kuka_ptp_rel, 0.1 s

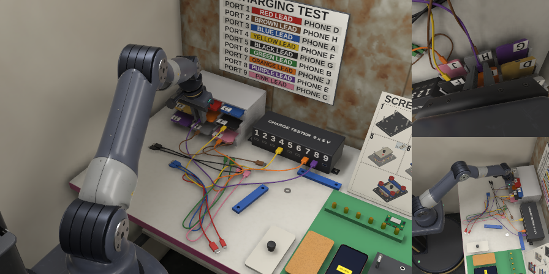R joints -18 63 52 -6 51 22, 695 184 72, 27 -1 -96, 2 100 0, 15. Torso joints 505. Base. Camera -325 -537 980, 65 44 -62, 55 -83 -2

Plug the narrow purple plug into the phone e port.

GRIP(25.7)
